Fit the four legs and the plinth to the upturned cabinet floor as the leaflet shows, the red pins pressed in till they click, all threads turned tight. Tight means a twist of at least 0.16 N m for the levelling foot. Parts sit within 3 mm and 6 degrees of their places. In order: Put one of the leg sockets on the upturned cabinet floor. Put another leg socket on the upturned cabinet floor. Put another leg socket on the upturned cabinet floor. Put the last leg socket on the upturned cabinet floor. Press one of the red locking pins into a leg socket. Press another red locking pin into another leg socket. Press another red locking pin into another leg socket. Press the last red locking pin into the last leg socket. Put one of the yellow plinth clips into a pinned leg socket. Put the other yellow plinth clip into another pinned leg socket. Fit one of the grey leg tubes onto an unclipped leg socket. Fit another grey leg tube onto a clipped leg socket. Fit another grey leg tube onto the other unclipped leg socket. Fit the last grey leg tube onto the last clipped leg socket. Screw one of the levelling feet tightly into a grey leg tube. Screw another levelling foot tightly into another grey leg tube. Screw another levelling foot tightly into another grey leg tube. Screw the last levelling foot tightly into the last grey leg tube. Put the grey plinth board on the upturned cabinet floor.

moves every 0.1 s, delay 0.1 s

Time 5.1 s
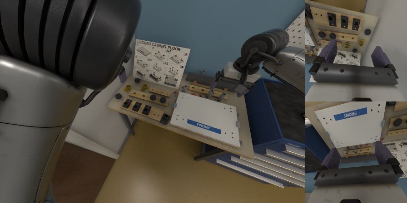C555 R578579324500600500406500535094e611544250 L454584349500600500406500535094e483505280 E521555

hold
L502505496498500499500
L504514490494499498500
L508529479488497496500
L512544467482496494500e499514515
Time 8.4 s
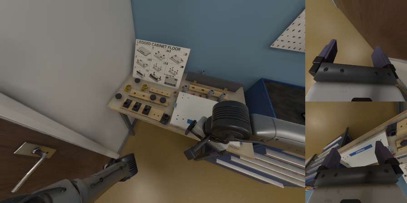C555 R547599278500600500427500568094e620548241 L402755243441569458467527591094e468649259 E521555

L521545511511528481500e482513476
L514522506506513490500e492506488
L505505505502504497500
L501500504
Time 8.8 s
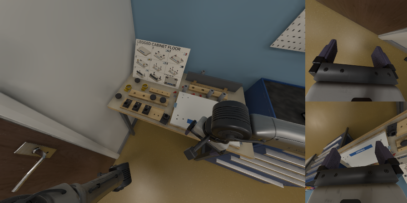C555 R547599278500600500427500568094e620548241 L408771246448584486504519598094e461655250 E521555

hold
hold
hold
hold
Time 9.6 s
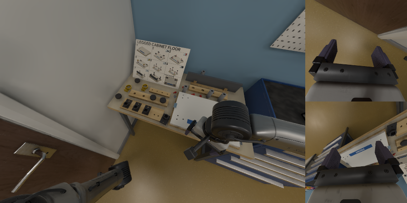C555 R547599278500600500427500568094e620548241 L408770247448584486504519598094e460655251 E521555

Le498499507
hold
hold
hold
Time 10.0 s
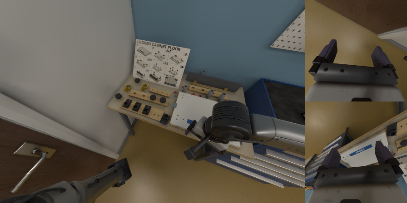C555 R547599278500600500427500568094e620548241 L408770247448584486504518598094e460654253 E521555

Le498499503
hold
hold
hold
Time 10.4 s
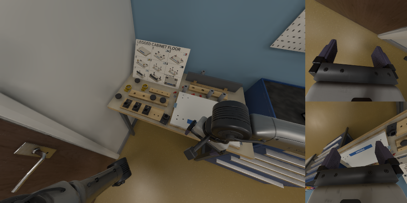C555 R547599278500600500427500568094e620548241 L408770247448584486504518598094e459654254 E521555

B502500503
B509500514
B520500530
B532499546
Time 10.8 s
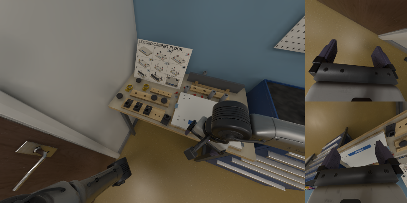C555 R547599279500600500426500568094e620547241 L408770246448584485503519598094e459654254 E521555

B541498559
B546497567
B548494570
B546491567
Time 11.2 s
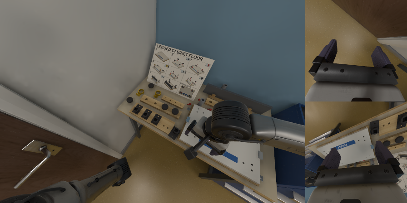C555 R545601279500600500425500566094e618550238 L407773245449584485501518598094e458656251 E521555

B540490561
B533491551
B523493537
B512495520
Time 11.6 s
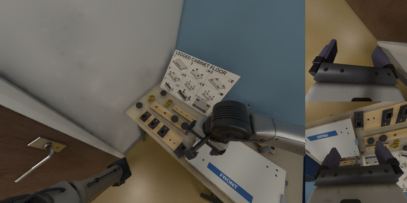C555 R545601281500600500427500568094e617549240 L406772250448584486504518598094e457656256 E521555

hold
hold
hold
hold
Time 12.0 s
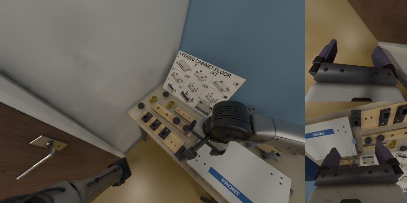C555 R547601277500600500427500569094e619549240 L408772247448584486504519598094e459656254 E521555

hold
hold
hold
hold
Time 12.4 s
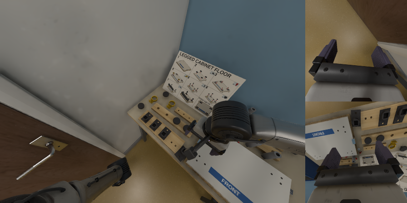C555 R547601278500600500427500569094e620549240 L408772247448584486504519598094e459656254 E521555

hold
hold
E498500
E485501
E459504
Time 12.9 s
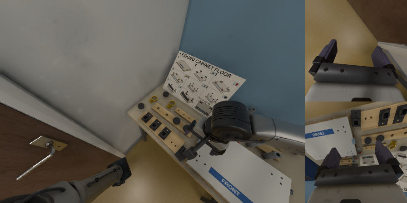C555 R547601278500600500427500569094e620549240 L408772247448584486504518598094e459656254 E521555

E427507
E394510
E369513
E353514
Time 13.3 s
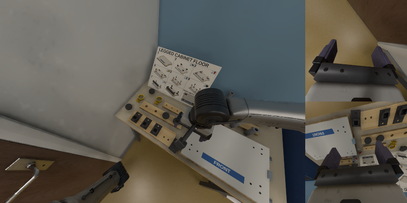C556 R539604285500600500416500554094e617553262 L407775230452584477486518597094e457659246 E506556

E348515
E354514
E371513
E398510
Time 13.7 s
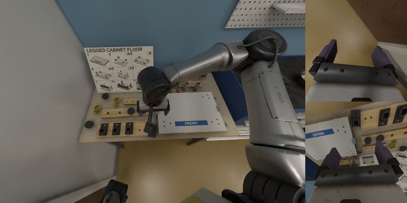C560 R502605295500600500400500495094e579553321 L427776174474584453432518571094e458660216 E466560

E433506
hold
hold
hold
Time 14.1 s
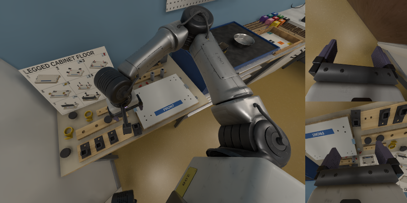C562 R472601291500600500411500454094e531549347 L455772150496584447409518536094e465656201 E449562

hold
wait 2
R499501499500499500460
R492504496501497501460
R483509490502493503460
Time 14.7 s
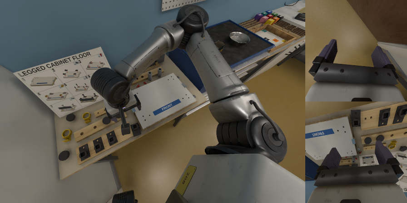C562 R470601290500600500413500451094e527549348 L457772149498584446408518533094e466656200 E449562

R468517481504486506500
R455524474505480509500
R447528469506476511465e450513476
R445529467506475511500e451514472
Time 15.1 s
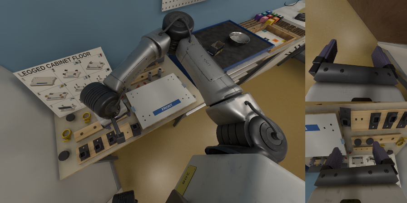C562 R457608283492600504424496435077e514553343 L457772149498584446408519533094e466656200 E449562

R444530467506475511500e454517470
R444530467507475511500
R443529466507474512500
R444530466506474511500
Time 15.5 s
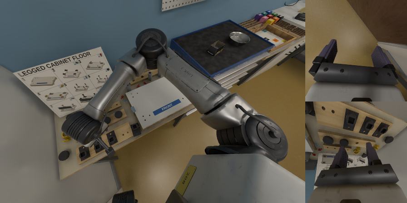C562 R434620269474596507453494412051e494559330 L457772149498584446408519533094e466656200 E449562

R446529467506475511500
R450526469506477511500
R462519477504483508500
R476512486503489505500
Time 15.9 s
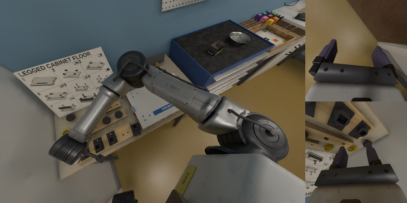C562 R411632255458591503488498401051e480569315 L457772149498584446408518533094e466656200 E449562

R488506494
R496502498500498502500
hold
R500500501500500500500
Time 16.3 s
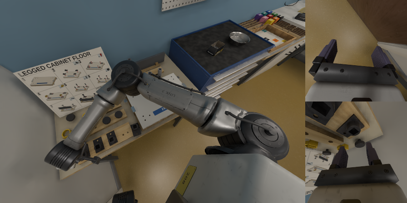C562 R405636251454589501498500400051e477571310 L457772149498584446408518533094e466656200 E449562

hold
hold
R500505500
R500511500
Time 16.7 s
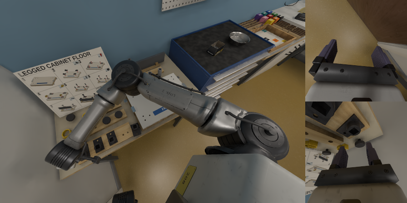C562 R405636251454589501498500400051e477571310 L457772149498584446408518533094e466656200 E449562

R500518500
R500522500
R501523500
R500519500
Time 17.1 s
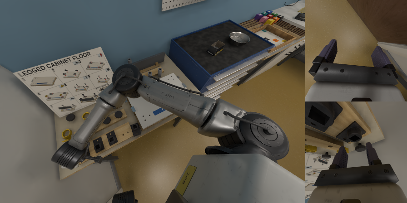C562 R405643251454589501498500400051e477576309 L457772149498584446408518533094e466656200 E449562

R500514500
R500509500
hold
hold
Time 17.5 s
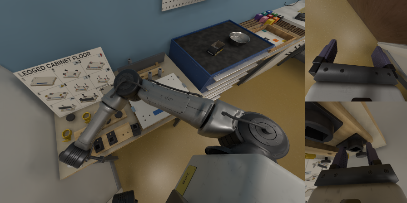C562 R405649251454589501498500400051e477580308 L457772149498584446408518533094e466656200 E449562

R500500500
hold
R500500500501500500460
R500500500501500500460
R500500500500500500460
hold
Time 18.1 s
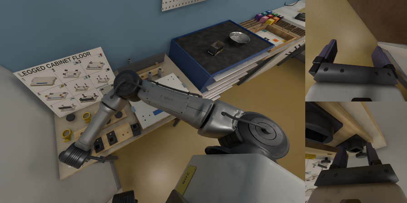C562 R405649251454589502498501400051e476580308 L457772149498584446408518533094e466656200 E449562

R500500500500500500460
R500500500500500500460
hold
hold
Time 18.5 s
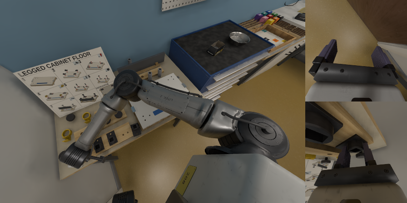C562 R405649251454589501498500400037e476580308 L457772149498584446408518533094e466656200 E449562

R500499500
R500493500
R500485501
R502474504500502500500
R505466509500505500500
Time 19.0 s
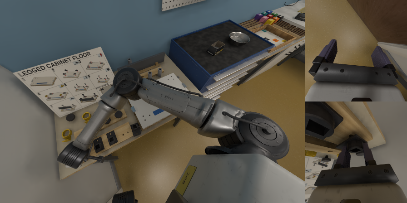C562 R405645251454589502498501400037e477578309 L457772149498584446408518533094e466656200 E449562

R513471523500510500500
R521482538500517500500
R528491551500522500500
R532497557500525500500
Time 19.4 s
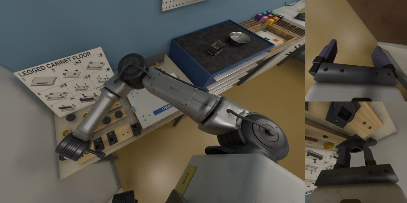C562 R413634266455588512475500403037e484569321 L457772149498584446408518533094e466656200 E449562

R533500559500527500500
R534501559500527500500
R534501559500527500500
R535500560500527500500
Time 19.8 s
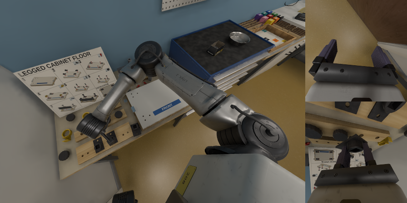C562 R426634288461588526444500417037e495568332 L457772149498584446408518533094e466656200 E449562

R535500560500527499500
R535500559500527499500
R534501558501527500500e536496520
R535500558501527500500
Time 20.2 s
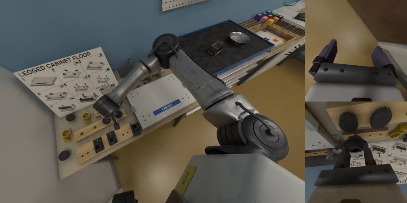C562 R442634317477588541413500450037e515568345 L457772149498584446408518533094e466656200 E449562

R535500558500527500500
R535500557500527500500
R532500552500525500500
R528500545500521500500
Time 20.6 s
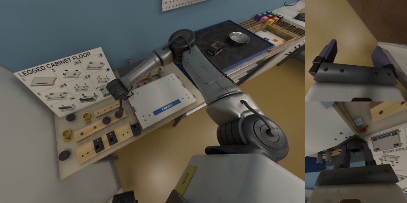C562 R457634341494588546401499487037e530568351 L457772149498584446408518533094e466656199 E449562

R519504531501514500500
R511507518501508499500
R504506507500504499500
hold
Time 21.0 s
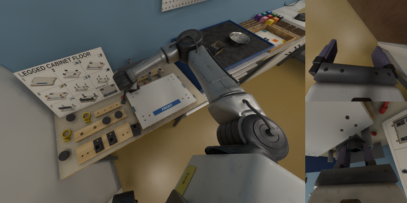C562 R462636350501588547400500502037e535569353 L457772149498584446408518533094e466656199 E449562

hold
hold
R500501497
R500503494
R499507489
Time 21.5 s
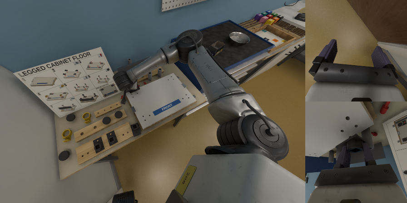C562 R462637349501588547400500502037e535570353 L457772149498584446408518533094e466656199 E449562

R498510486501500500500
R498511488
R499510492
R500508496500499500500
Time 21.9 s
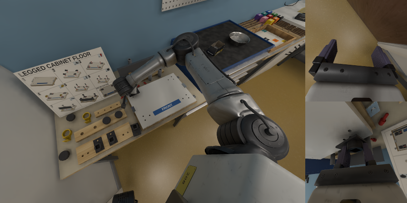C562 R462641344501588548400500502037e532572352 L457772149498584446408518533094e466656199 E449562

R500505499
hold
R500501500
hold
R500500500
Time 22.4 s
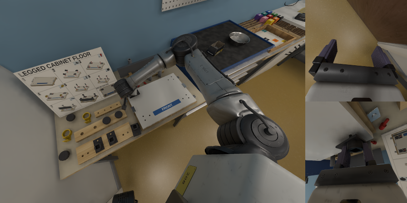C562 R462643344501588548400500501037e532573352 L457772149498584446408518533094e466656199 E449562

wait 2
R500501500500501500500
R500503500
R500504500
R500504500
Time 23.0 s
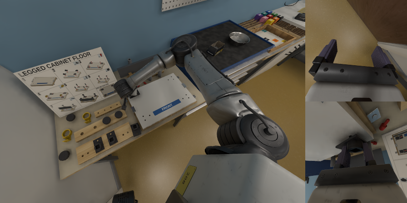C562 R462644344501588548400500502037e531573352 L457772149498584446408518533094e466656199 E449562

R500505500
R500505500
R500504500
R500504500
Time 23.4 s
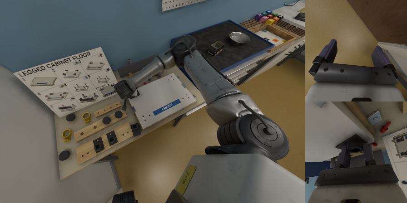C562 R462646344501588548400500502037e531575351 L457772149498584446408518533094e466656199 E449562

R500505500
R500506500
R500508499
hold
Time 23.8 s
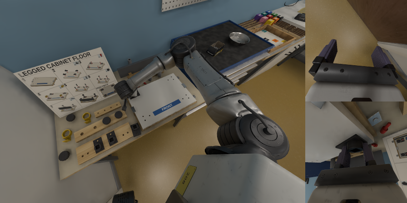C562 R462646344501588548400500502037e531575351 L457772149498584446408518533094e466656199 E449562

R500500499
hold
hold
hold
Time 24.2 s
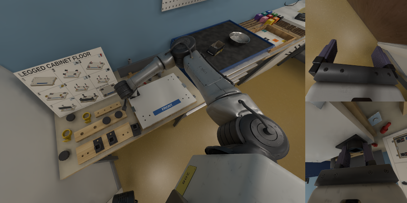C562 R462646344501588548400500502037e531575351 L457772149498584446408519533094e466656199 E449562

hold
hold
R500500500500500500514
hold
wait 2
